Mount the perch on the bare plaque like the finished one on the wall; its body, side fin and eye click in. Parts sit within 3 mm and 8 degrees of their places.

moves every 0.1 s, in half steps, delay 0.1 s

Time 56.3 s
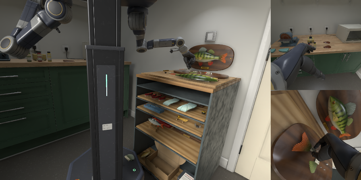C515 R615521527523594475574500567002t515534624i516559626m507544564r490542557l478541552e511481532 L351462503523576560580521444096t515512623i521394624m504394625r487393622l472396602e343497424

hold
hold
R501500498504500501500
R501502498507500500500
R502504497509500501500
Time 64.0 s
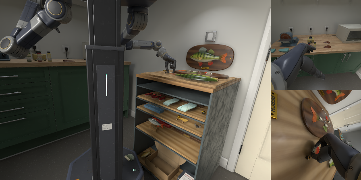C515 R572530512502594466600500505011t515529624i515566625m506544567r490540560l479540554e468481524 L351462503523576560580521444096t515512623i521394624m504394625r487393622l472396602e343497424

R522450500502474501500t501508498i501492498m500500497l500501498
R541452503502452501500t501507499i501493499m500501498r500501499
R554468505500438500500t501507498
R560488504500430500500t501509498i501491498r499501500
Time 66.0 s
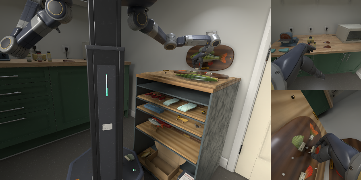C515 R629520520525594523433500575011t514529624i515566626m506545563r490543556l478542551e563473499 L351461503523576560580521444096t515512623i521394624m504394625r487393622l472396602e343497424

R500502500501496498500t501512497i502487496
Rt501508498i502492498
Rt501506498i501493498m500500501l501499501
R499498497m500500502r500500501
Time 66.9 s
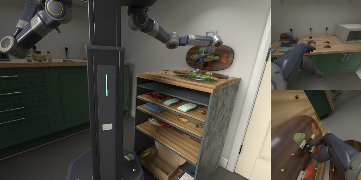C515 R630521520524594524430500571012t515528624i515566625m507545564r490542557l479541552e564472497 L351461504523576560580521444096t515512623i521394624m504394625r487393622l472396602e343497424

hold
R497498498
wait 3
R498500499
R497502501500502500500
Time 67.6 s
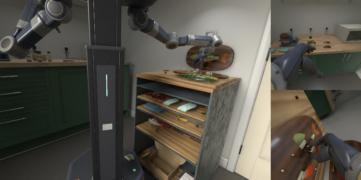C515 R629521520524594524430500571012t515528624i515566625m507545564r490542557l479541552e564472497 L351461504523576560580521444096t515512623i521394624m504394625r487393622l472396602e343497424

R497502501
R497504501
R498506499
R499510497
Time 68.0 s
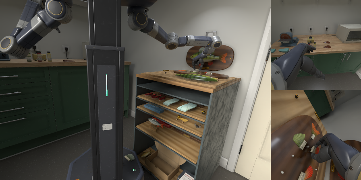C515 R629522520525594524431500572012t515528624i515566625m507545564r490542557l479541552e564473498 L351461504523576560580521444096t515512623i521394624m504394625r487393622l472396602e343497424

R499512497
R499512497
R498508496
hold
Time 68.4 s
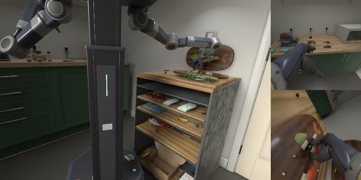C515 R629525520525594524431500572012t514528624i515566625m507545564r490542557l479541552e564474497 L351461504523576560580521444096t515512623i521394624m504394625r487393622l472396602e343497424

hold
Rt501505499i501495499m500500501
Rt500502500i500498500m500500501
Rt500499500i500501500m500500499
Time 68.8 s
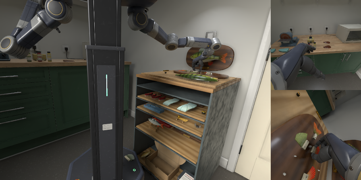C515 R629526520525594524431500572012t514528624i515566625m507545564r490542557l479541552e563474497 L351461504523576560580521444096t515512623i521394624m504394625r487393622l472396602e343497424

R498498499t500498500i500502500m500500499
Rt500497500i500503500
Rt501496500i500504500
hold
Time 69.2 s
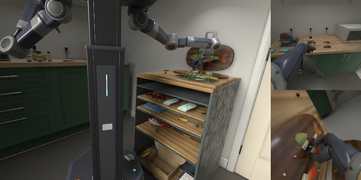C515 R629526520525594524431500572015t514526624i515568625m507544564r490542557l479541552e563475497 L351461504523576560580521444096t515512623i521394624m504394625r487393622l472396602e343497424

hold
Rm500499504r500500502l500499502
Rm500499507l500500503
R499496497m500499507r500499506l500499503
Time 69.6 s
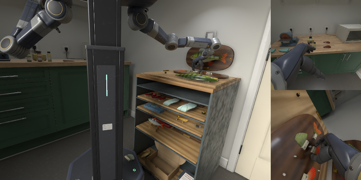C515 R629526520525594524431500572020t514523624i515571626m507544564r490542558l478541553e563474497 L351461504523576560580521444096t515512623i521394624m504394625r487393622l472396602e343497424

R499484497m500500506
R499468497m500500502r500500503l500500502
R498452499m500500502r500500502l500500502
R498442499500502500500m500500502r500500502
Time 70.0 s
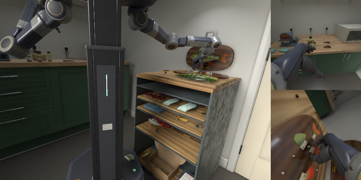C515 R629522520525594524431500572020t514523624i515572626m507543572r490541563l478540556e563473498 L351461504523576560580521444096t515512623i521394624m504394625r487393622l472396602e343497424

R498442503501504498500l500500502
R496446509501506496500e494480527
R495454521500508493500r500499501l501500501
R493464532499514490500
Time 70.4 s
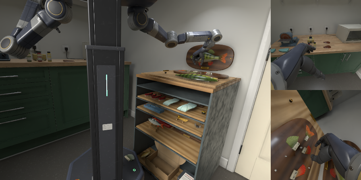C515 R629510522527593523433501574020t514523624i515572626m507543574r490541565l478540558e563469502 L351461503523576560580521444096t515512623i521394624m504394625r487393622l472396602e343497424

R489470548500522486500
R485472565501526481500l500499501
R478472579498530477500
R474474586496534473500e408522573
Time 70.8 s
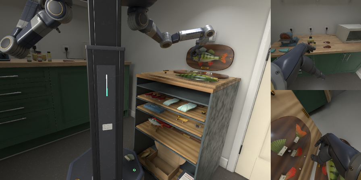C515 R627503532540590518445507583020t514523624i515572626m507543574r490540566l479540559e553471514 L351461503522576560580521444096t515512623i521394624m504394625r487393622l472396602e343497424

R469476590495532472500e402522564
R466480590495530475500e402524550
R463482588495528475500e406526536
R458486587493526474500e409530524
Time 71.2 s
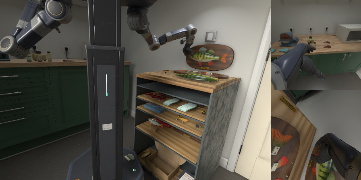C515 R621498552559581503469519593020t514523624i515572626m507543574r490540566l478539560e532476527 L351462504523576560580521444096t515512623i521394624m504394625r487393622l472396602e343497424

R452490586493522474500t500499500e416530514
R446494584495518475500e425528507
R442500579496516478500e430528501
R436506573496512478500t501500500e437528496
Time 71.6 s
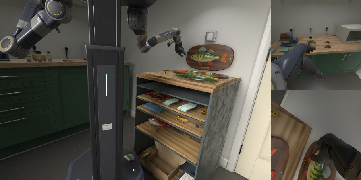C515 R612495570573568488490527596020t514522624i515572626m507543574r490540566l478539560e514482531 L351462504523576560580521444096t515512623i521394624m504394625r487393622l472396602e343497424

R431510567497508479500e440530489
R427516559498504482500e445530485
R424520548500502483500
R426524539500498486500
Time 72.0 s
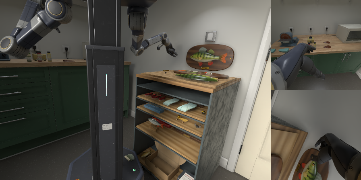C515 R597497585581555481501530595020t515522624i515572626m507543574r490540566l478539560e501488529 L351462504523576560580521444096t515512623i521394624m504394625r487393622l472396602e343497424

R436522527502496489500
R447520518503496492500
R463516509503496495500
R478510504
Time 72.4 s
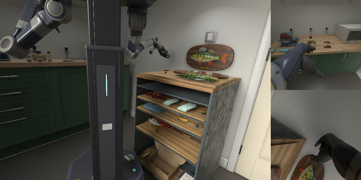C515 R582502592586548484502529596020t515522624i515572626m507543574r490540566l478539560e492495524 L351462503523576560580521444096t515512623i521394624m504394625r487393622l472396602e343497424

R490504501501498498500
hold
R501500498
hold
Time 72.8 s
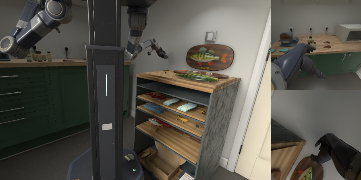C515 R579503594587546486501528596020t515522624i515572626m507543574r490540566l478539560e491497522 L351462503523576560580521444096t515512623i521394624m504394625r487393622l472396602e343497424

hold
hold
hold
R504500498
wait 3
B498503500
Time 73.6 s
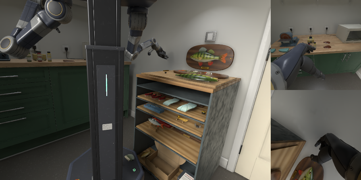C515 R580503593587546486501528596020t515522624i515572626m507543574r490540566l478539560e491497522 L351462503523576560580521444096t515512623i521394624m504394625r487393622l472396602e343497424

B494513500
B488527499
B482539499
B477547500
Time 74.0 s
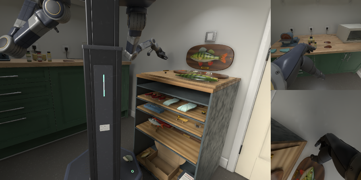C515 R577505590587547485501528596020t515522624i515572626m507543574r490540566l478539560e486497518 L348461501522577560580521444096t515512623i521394624m504394625r487393622l472396602e338497420

B475551500
B476550499
B479545499
B483536499
